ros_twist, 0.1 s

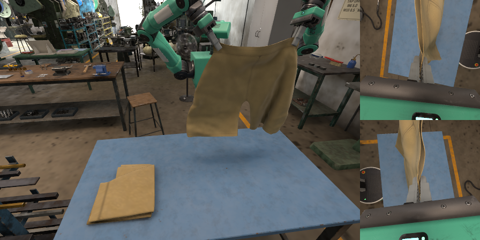R 621 -158 1427, 18 57 -80, 97 1 22, 4. L 619 167 1432, 21 -37 -90, -97 0 -23, 4. Base. Camera 1360 -388 1564, -84 8 -54, 11 99 -1

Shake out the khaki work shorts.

right_twist: {linear: {x: -0.206, y: 0.000, z: -0.149}, angular: {x: 0.00, y: 0.47, z: 0.01}}
right_gripper: {position: 0.005}
left_twist: {linear: {x: -0.202, y: -0.001, z: -0.151}, angular: {x: -0.01, y: 0.43, z: -0.01}}
left_gripper: {position: 0.005}
cmd_vel: {linear: {x: -0.004, y: 0.000}, angular: {z: 0.00}}
